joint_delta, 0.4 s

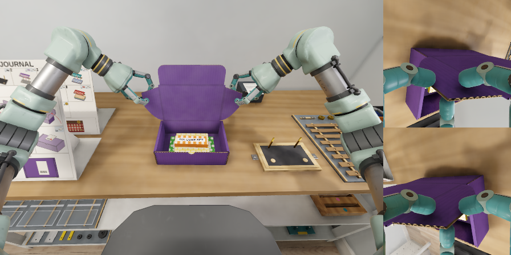R joints 76 37 -42 86 132 -113 -142, 582 -159 177, 17 62 -77, -66 -51 -55, 30, tips 0 -23 133, 20 12 132, -20 11 132. L joints 78 38 -47 85 133 -110 -145, 584 157 177, 16 -62 -77, 65 -52 55, 29, tips 0 23 132, 20 -12 133, -20 -11 132. Torso joints 232. Base. Head 0 43. Camera 110 0 473, 73 0 -68, 0 -100 0

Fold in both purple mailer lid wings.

R494498501504493505499501t500500500i500500500m500500500 L494498501505492506500499t500499500i500500500m500500500 B500500500
